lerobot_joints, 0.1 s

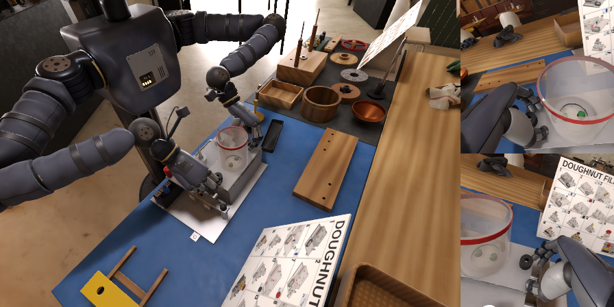R joints 77 60 -86 132 44 -66 94, 473 -140 109, 4 34 -94, 99 -11 0, 32, tips 15 24 124, 25 75 126, 6 69 125, -10 40 66, -21 39 59. L joints 90 31 -100 126 43 -83 126, 477 32 111, 11 -32 -94, -95 -32 0, 31, tips 15 -25 125, 24 -68 125, 6 -72 126, -10 -41 66, -21 -40 59. Torso joints 623. Base. Camera 761 -372 625, -43 50 -75, 80 60 -5
{"right_j1.pos": 76.6, "right_j2.pos": 59.7, "right_j3.pos": -86.5, "right_j4.pos": 132.4, "right_j5.pos": 43.5, "right_j6.pos": -66.2, "right_j7.pos": 94.1, "right_grip.pos": 34, "right_thumb_x.pos": 15.4, "right_thumb_y.pos": 24.4, "right_thumb_z.pos": 124.3, "right_index_x.pos": 24.7, "right_index_y.pos": 75.0, "right_index_z.pos": 126.1, "right_middle_x.pos": 6.2, "right_middle_y.pos": 68.6, "right_middle_z.pos": 125.0, "right_ring_x.pos": -9.9, "right_ring_y.pos": 40.1, "right_ring_z.pos": 65.8, "right_little_x.pos": -21.3, "right_little_y.pos": 39.1, "right_little_z.pos": 59.3, "left_j1.pos": 90.3, "left_j2.pos": 31.3, "left_j3.pos": -100.5, "left_j4.pos": 126.2, "left_j5.pos": 42.6, "left_j6.pos": -83.4, "left_j7.pos": 126.4, "left_grip.pos": 32, "left_thumb_x.pos": 14.8, "left_thumb_y.pos": -24.7, "left_thumb_z.pos": 124.5, "left_index_x.pos": 23.7, "left_index_y.pos": -68.5, "left_index_z.pos": 125.2, "left_middle_x.pos": 5.7, "left_middle_y.pos": -72.3, "left_middle_z.pos": 125.5, "left_ring_x.pos": -9.5, "left_ring_y.pos": -40.6, "left_ring_z.pos": 65.9, "left_little_x.pos": -21.3, "left_little_y.pos": -39.5, "left_little_z.pos": 59.4, "t1.pos": 623.4, "forward.pos": 0.0, "left.pos": 0.0, "turn_left.pos": 0.0}

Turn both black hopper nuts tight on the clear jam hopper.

{"right_j1.pos": 78.2, "right_j2.pos": 54.6, "right_j3.pos": -87.0, "right_j4.pos": 126.3, "right_j5.pos": 45.0, "right_j6.pos": -66.1, "right_j7.pos": 93.1, "right_grip.pos": 28, "right_thumb_x.pos": 15.7, "right_thumb_y.pos": 24.3, "right_thumb_z.pos": 124.1, "right_index_x.pos": 22.7, "right_index_y.pos": 64.9, "right_index_z.pos": 124.1, "right_middle_x.pos": 6.2, "right_middle_y.pos": 67.6, "right_middle_z.pos": 125.0, "right_ring_x.pos": -9.9, "right_ring_y.pos": 40.1, "right_ring_z.pos": 65.8, "right_little_x.pos": -21.0, "right_little_y.pos": 39.1, "right_little_z.pos": 59.4, "left_j1.pos": 90.5, "left_j2.pos": 36.2, "left_j3.pos": -100.8, "left_j4.pos": 124.6, "left_j5.pos": 42.4, "left_j6.pos": -78.0, "left_j7.pos": 121.9, "left_grip.pos": 30, "left_thumb_x.pos": 14.9, "left_thumb_y.pos": -25.3, "left_thumb_z.pos": 124.0, "left_index_x.pos": 23.7, "left_index_y.pos": -67.5, "left_index_z.pos": 125.2, "left_middle_x.pos": 6.7, "left_middle_y.pos": -68.3, "left_middle_z.pos": 125.5, "left_ring_x.pos": -9.5, "left_ring_y.pos": -40.6, "left_ring_z.pos": 65.9, "left_little_x.pos": -21.2, "left_little_y.pos": -39.5, "left_little_z.pos": 59.5, "t1.pos": 623.2, "forward.pos": -0.6, "left.pos": 0.0, "turn_left.pos": -0.3}
